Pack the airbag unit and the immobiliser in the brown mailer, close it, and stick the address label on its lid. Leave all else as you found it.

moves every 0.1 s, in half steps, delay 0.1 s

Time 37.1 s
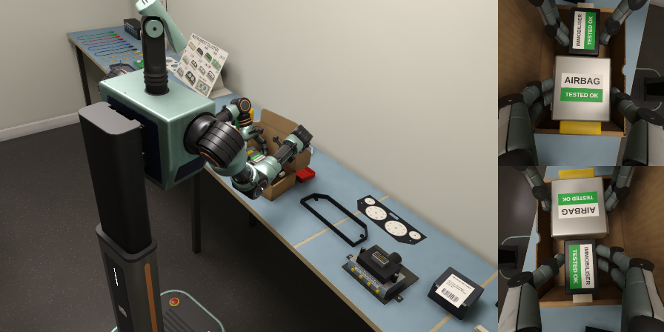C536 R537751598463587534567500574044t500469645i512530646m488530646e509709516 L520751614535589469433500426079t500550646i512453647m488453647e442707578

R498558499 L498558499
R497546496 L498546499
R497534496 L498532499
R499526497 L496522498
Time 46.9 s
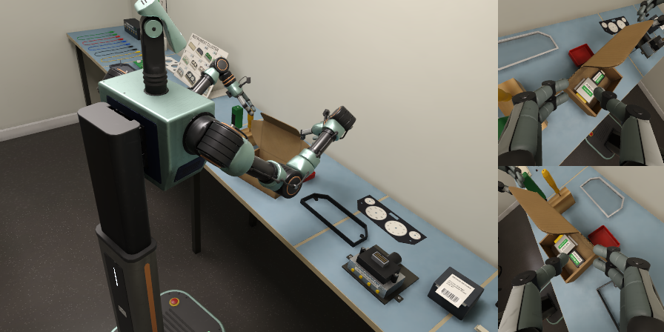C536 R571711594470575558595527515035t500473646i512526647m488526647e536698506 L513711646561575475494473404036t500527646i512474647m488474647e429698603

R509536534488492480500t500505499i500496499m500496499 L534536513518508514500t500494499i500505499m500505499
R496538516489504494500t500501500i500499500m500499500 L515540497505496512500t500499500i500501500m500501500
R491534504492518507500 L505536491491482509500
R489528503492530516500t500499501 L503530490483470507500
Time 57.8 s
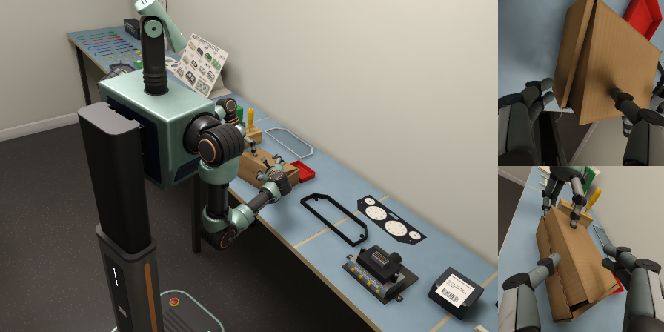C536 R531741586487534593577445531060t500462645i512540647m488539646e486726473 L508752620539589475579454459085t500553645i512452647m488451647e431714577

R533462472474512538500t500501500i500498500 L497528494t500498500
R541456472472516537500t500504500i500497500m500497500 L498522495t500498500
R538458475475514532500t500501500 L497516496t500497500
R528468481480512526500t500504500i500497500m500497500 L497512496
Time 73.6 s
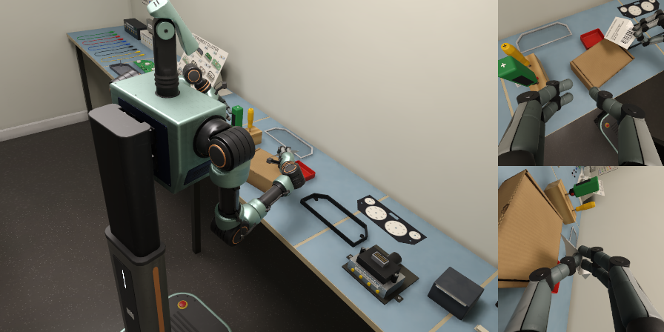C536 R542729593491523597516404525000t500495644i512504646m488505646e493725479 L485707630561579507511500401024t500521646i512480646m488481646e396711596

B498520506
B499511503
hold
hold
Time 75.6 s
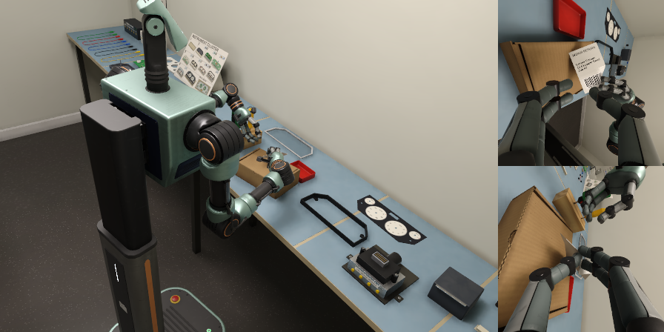C536 R534737599487529595522408532000t500495644i512504646m488505646e487725485 L521733625556561444539421453024t500521646i512480646m488481646e435703598

R494528495488500510500t500514493i500487494m500486493 L525524477
R494520495492500507500t500506497i500494497m500493497 L519518481
R494512495493500505500t500499500i500501500m500501500 L515512483
R496510495494500503500t500498500i500502500m500502500 L515510483
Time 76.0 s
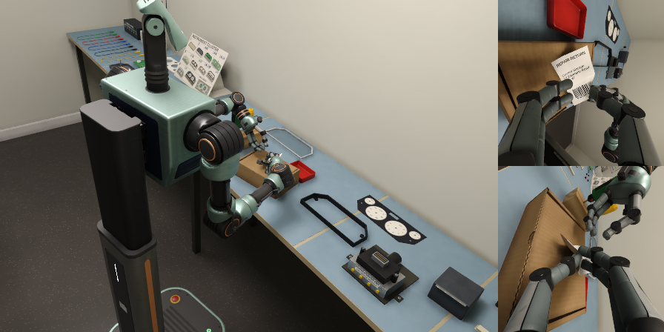C536 R533744598485536592529413539000t500495644i512504646m488505646e488725486 L527739620556559442541419458024t500521646i512480646m488481646e439702596

R497508496495500504500t500501500i500499500m500500499 L514510482
R496508495495500504500t500499500i500501500m500501500 L514508482
R496506495495500504500m500501500 L515508483
R496506495495500504500t500488500i500513499m500511500 L515510483
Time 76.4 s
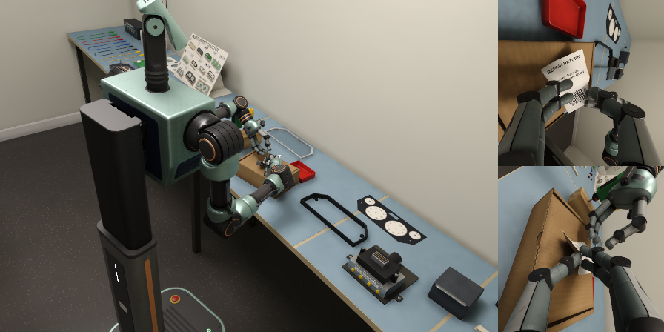C536 R532746598483539590533416543000t500493645i512506647m488507646e488725486 L531742616556559442541419457024t500521646i512480646m488481646e441702594

R496508498496500503500t500483500i500516499m500513500 L515510483
R496504498t500482500i500513500m500511501 L516514481
R496500498499500502500t500486500i500506501 L517520480
L512524486
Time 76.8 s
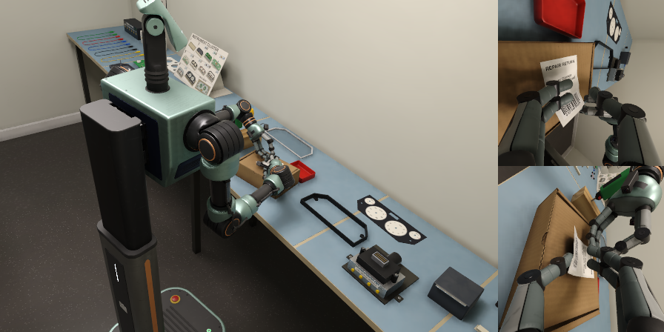C536 R532748597483541589534417545022t500479645i512518646m488518646e488725486 L535745613556559442541419457024t500521646i512480646m488481646e444701593

L505522491
Rt500498501 L500516496
R497500496t500500501 Lm500497501
Rt500502501
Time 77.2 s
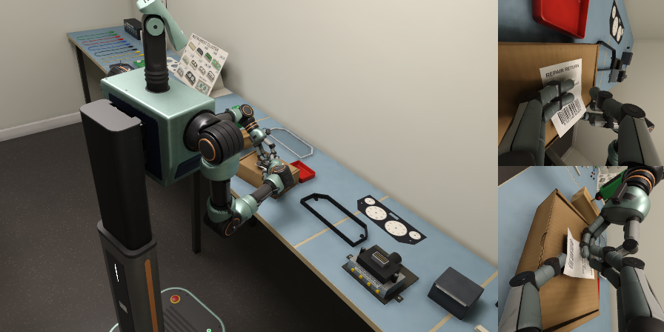C536 R531748597482541589535418545031t500472645i512520647m488520647e488725486 L537749611556559442541419457021t500521646i512483646m488483646e445699593

Rt500503500 Li500495502m500495501
Rt500504500
Rt500504500 Li500494502m500495501
Rt500504500 Li500493502m500494501
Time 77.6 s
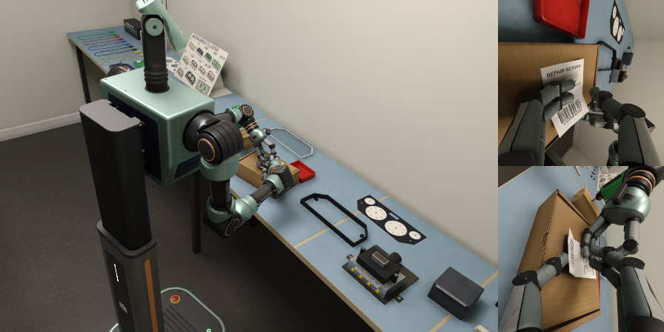C536 R531748597482541589535418545028t500474646i512520647m488520647e488725486 L537749611556559442541420457021t500521646i512483646m488483646e446699593

R503498499t500503500
Li500492502m500493502
hold
hold
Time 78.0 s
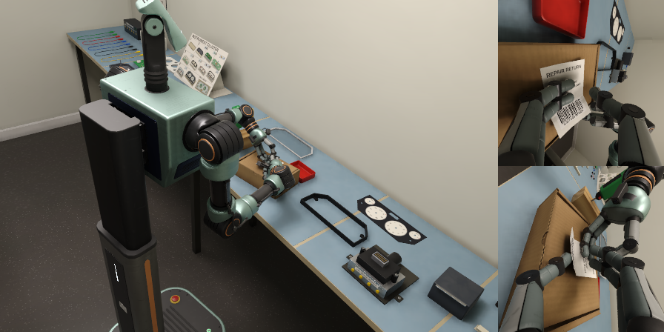C536 R532748597482541589535418545024t500478646i512520647m488520647e488725486 L537749611556560442541420457022t500521646i512482646m488482646e446699593

R500500491 Li500492501m500493501
R503500481
R505498478 Li500492501
R505492478 Li500491501
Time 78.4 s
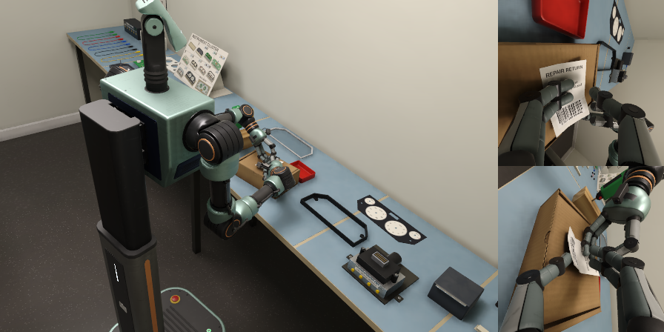C536 R532748595482541589535418545024t500478646i512520647m488520647e489726484 L537749611556559442541420457023t500521646i512482646m488481647e446699593

R503480477
R506466476
R505462478
R503466481 Li500491502m500494501
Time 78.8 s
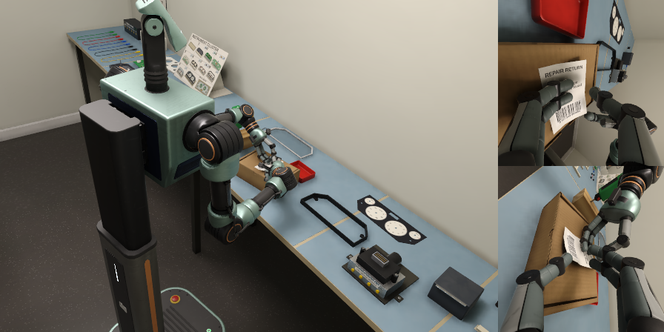C536 R533744590482541589535418545024t500479646i512520647m488520647e490726479 L537749611556560442541420457024t500521646i512481646m488480647e446699593

R502478488
hold
hold
hold
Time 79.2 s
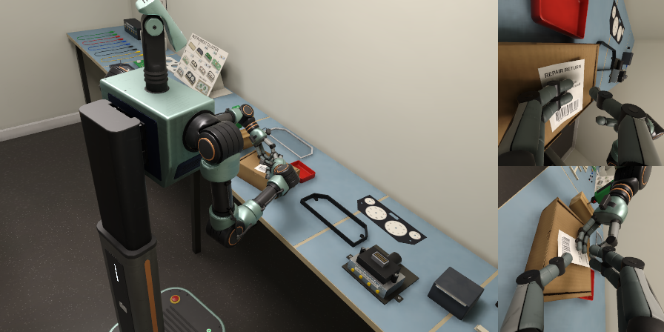C536 R534739587482541589535418545024t500479646i512520647m488520647e491726476 L537749611556560442541420457024t500521646i512480647m488480647e446699593

hold
hold
R509494496494508512500 L482506509
R519488490486516527500t500498500i500503500m500503500 L468506515
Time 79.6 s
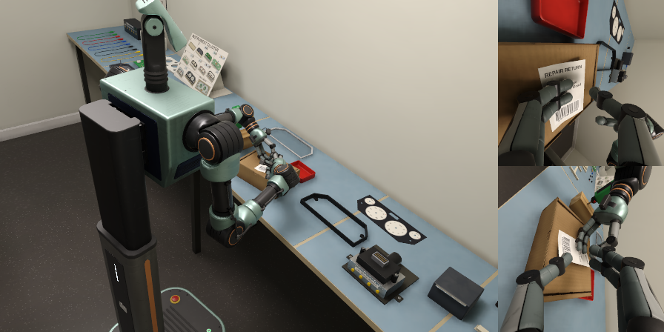C536 R534739587482541589535418545024t500479646i512520647m488520647e491726476 L537749611556560442541420457024t500521646i512480647m488480647e446699593

R527482482483520538500 L461506502
R532478478478526547500t500496500i500504500m500504500 L460506482
R535476475475528552500t500496500i500504500m500504500 L462506465m500496501
R535476475475530552500m500504500 L468506457
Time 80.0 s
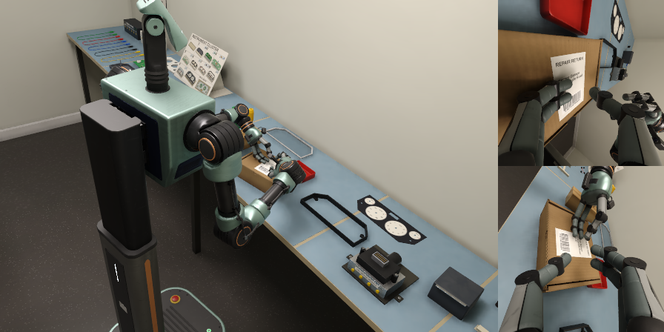C536 R540736584483548586562437547028t500476646i512523647m488522647e498725474 L531749611556559443541420457025t500521646i512479647m488479647e441705590

R537476476475530552500t500496500i500505500m500505500 L485506459i500494501
R539476477474530554500 L504506462i500495501m500498500
R539478477476530555500t500495500i500505500m500505500 L520506465m500499500
R539478477477530553500 L533508467i500496501
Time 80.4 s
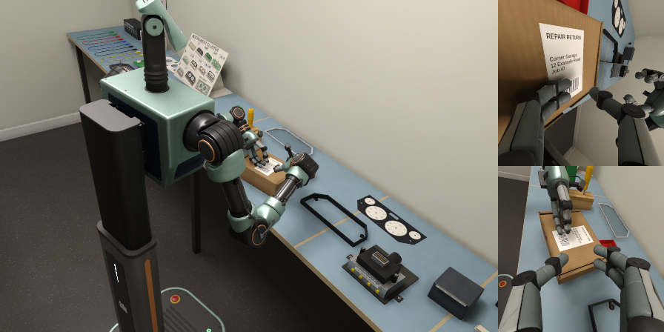C536 R548732578481556580590477538038t500472646i512527647m488527647e511722472 L528748604556560443541420456027t500521646i512477647m488477647e438710583

R536478478476528551500t500494500i500505500m500506500 L536506478i500497501m500500499
R533480479477528549500t500497500i500503500m500503500 L536506492
R526486484481522537500t500494500i500506500m500506500 L531506514i500497501m500501500
R519490490487514525500t500497500i500504500m500503500 L527504530
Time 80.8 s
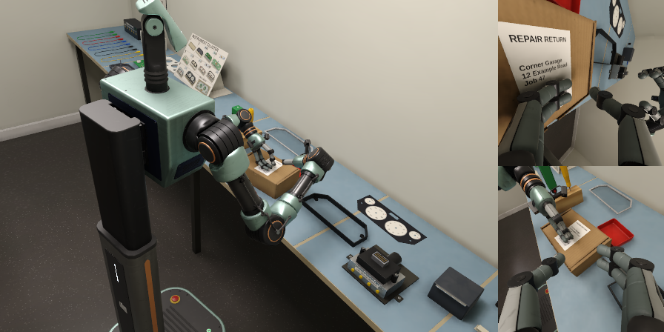C536 R556727573475561575597519517048t500467646i512532647m488532647e523717470 L536749600556560442541420457025t500521646i512479647m488479646e443707582

R509492496493508514500t500494500i500507500m500506500 L521498538
Rt500497500i500503500m500503500 L515490537i500494501m500498501
Rt500493500i500506500m500507500 L495468531501500498500i500495500
Rt500496500i500503500m500504500 L471444526506500497500t500502500i500495500m500498500
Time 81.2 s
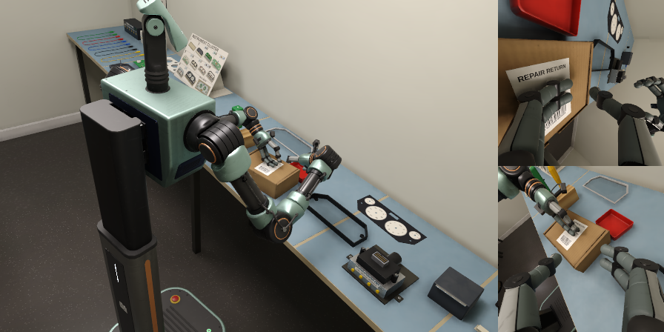C536 R559726571472562573594532509058t500462646i512538647m488537647e526715471 L542748607556559442541420457025t500521646i512479648m488479647e448698591

Rt500493500i500507500m500507500 L444448525514500494500i500500499
Rt500498500i500503500m500502500 L422458529522500493500t500503500i500501499
Rt500494500i500507500m500506500 L410466535523500494500t500503500i500501499m500498500
Rt500498500i500503500m500503500 L409468536524502492500
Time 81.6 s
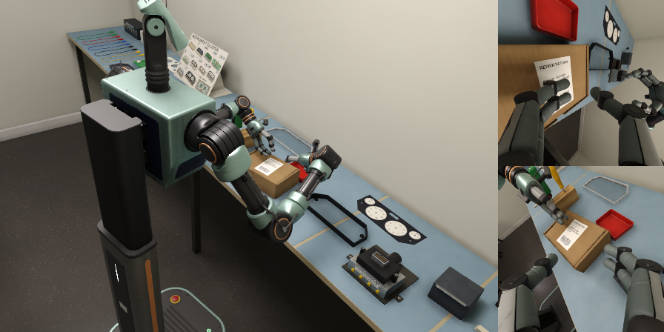C536 R558726571472562573594532509070t500456646i512543647m488543647e526715470 L531738614558563449538423449029t500523646i512476647m488478647e440706588

Rt500493500i500507500m500507500 L406468539526502493500t500503500i500498500m500497500
Rt500497500i500503500m500503500 L407470537524500492500
Rt500493500i500507500m500507500 L409468536524500492500t500503500i500497500m500497500
Rt500498500i500502500m500502500 L412470536524502492500i500498500
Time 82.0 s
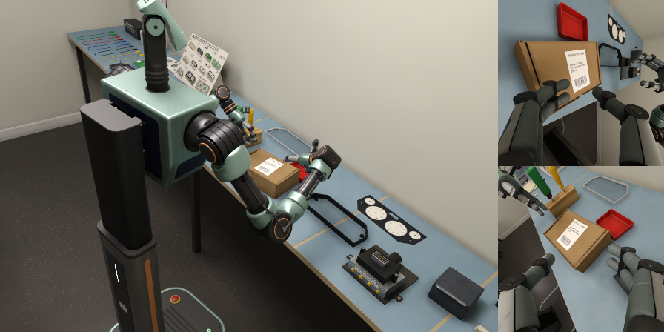C536 R558726572472562573594532509080t500451646i512548647m488548647e526715470 L512732623562568461534432435034t500526646i512475647m488475647e424714589

Rt500493500i500507500m500507500 L429474529521502495500t500502500i500497500m500497500
L449482521513500496500i500498500
L471490512508500497500
L489496503
